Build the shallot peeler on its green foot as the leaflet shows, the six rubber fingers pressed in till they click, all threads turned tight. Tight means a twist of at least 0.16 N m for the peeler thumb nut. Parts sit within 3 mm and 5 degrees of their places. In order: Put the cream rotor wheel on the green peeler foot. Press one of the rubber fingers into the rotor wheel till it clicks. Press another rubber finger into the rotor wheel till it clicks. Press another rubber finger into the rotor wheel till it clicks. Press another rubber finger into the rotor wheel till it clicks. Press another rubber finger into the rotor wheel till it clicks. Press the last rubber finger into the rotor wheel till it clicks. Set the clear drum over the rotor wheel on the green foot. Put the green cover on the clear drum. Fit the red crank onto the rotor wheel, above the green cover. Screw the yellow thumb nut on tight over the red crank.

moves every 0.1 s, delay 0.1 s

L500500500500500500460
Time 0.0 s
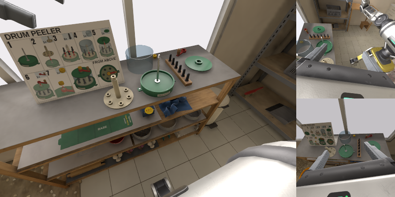C549 R547506338455555571582495556110e618531288 L458516317586550506505504400110e392531259 E477549

L500506501500497500460
L499516504499491501469
L497525506498486501500
L497529506499484501500
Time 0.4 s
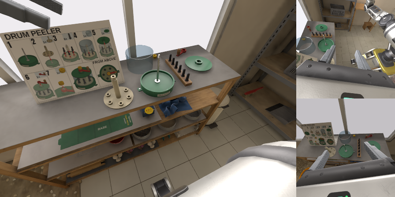C549 R547506338455555571582495556110e618531288 L458522319584551516517503401062e389535255 E477549

L497530506499484501500
L496530506498483501500
L496531507498483501500
L496531507499483501500
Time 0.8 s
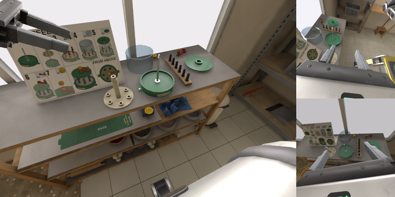C549 R547506338455555571582495557110e618531288 L456535322577553535541501409062e384540246 E477549

L496531506499483501500
L496530505498484501500
L496530506498484501500
L496531506498483502500
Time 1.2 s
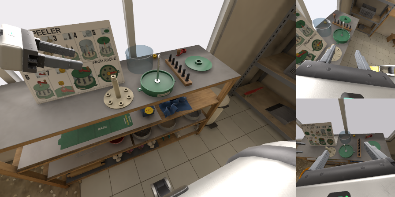C549 R547506338455555571582495557110e618531288 L454549325565555552562500422062e382544239 E477549

L496529505498484502500
L496526503499486501500
L497518502499490500500
L499508501
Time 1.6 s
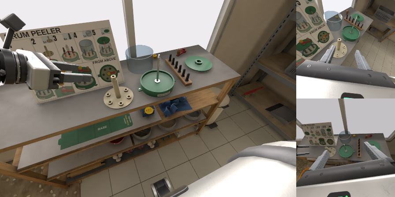C549 R547506338455555571582495556110e618531288 L453559326553557563576500435062e381546237 E477549

L500501501500499500500
hold
hold
B505500494
L500500500 B519500480
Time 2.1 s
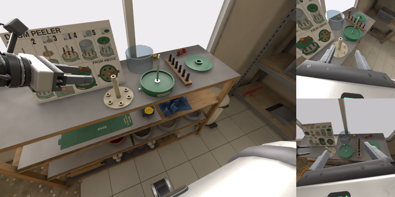C549 R547506338455554571582495556110e618531288 L453560326552557564578500437062e381547238 E477549

B534499464
R500502503 L500502503 B541498455
B537498459
B524499474
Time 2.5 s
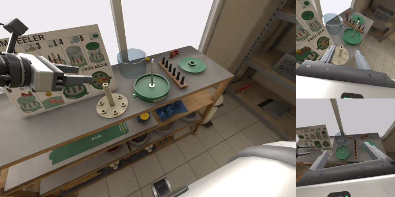C549 R547506338455555571582495556110e618531288 L453560326552557564578500437062e381546236 E477549

hold
R499498498
L500499498
hold
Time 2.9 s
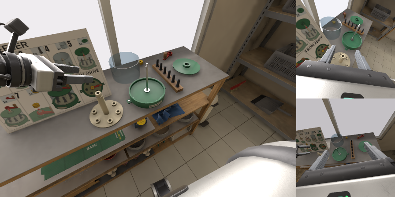C549 R547506338455554571582495556110e618530288 L453560326552557564578500437062e381547237 E477549

hold
hold
hold
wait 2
R500505500e500505500 L500505500e500505500
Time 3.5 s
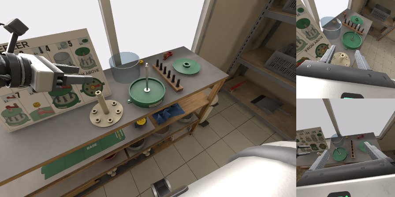C549 R547506338455555571582495556110e618530288 L453560326552557564578500437062e381547236 E477549

R500513500e500513500 L500513500e500513500
R500520500e500520500 L500520500e500520500
R500523500e500523501 L500523500e500522500
R500522500e500522500 L500522500e500522500
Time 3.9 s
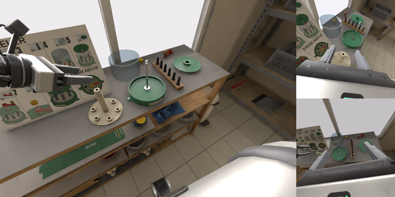C549 R547507338455555571582495557110e618532288 L453561326552557563578500437062e381548236 E477549

R500517500e501516498 L500517500e500519500
R500509500e501508498 L500509500e500512500
Le500503500
hold
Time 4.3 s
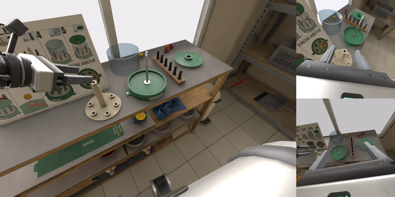C549 R547506338455554571582495556110e618530288 L453560326552557564578500437062e381547236 E477549

hold
hold
L502513502
L505526505
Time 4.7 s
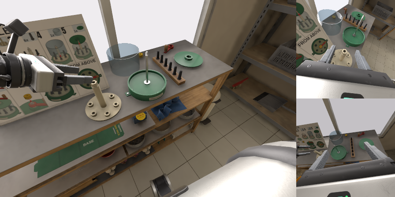C549 R547506338455554571582495556110e618531288 L453561326552557564578500437062e381548236 E477549

L507532507
L508533508
L508529509
L508524509
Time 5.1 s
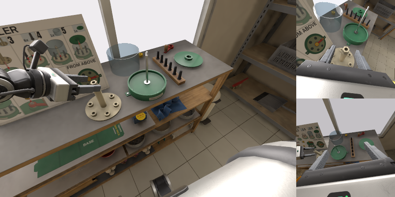C549 R547506338455555571582495556110e618531288 L456573329552557563578500437062e384553238 E477549

L508521510
L507518509
L505511505
hold
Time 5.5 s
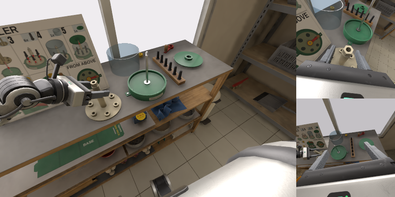C549 R547506338455555571582495556110e618531288 L459583333552557563578500437062e387558241 E477549

hold
L499500500500500501460
L499500500500500501460
L500500500500500500460
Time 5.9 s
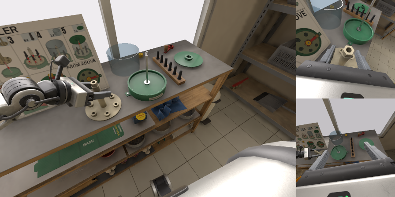C549 R547506338455555571582495556110e618531288 L460584334552557564578500437054e388559241 E477549

L500500500500500500476
hold
hold
L500488500
L501475501500499499500
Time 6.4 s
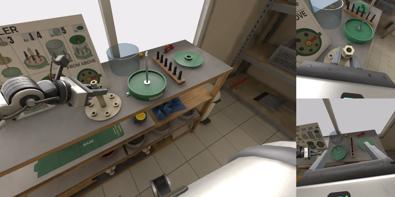C549 R547506338455555571582495556110e618531288 L460584334552558563577500437024e388559241 E477549

L505460503500498500500e498482512
L510451505500498500500
L516447509500498500500
L522450512500497500500
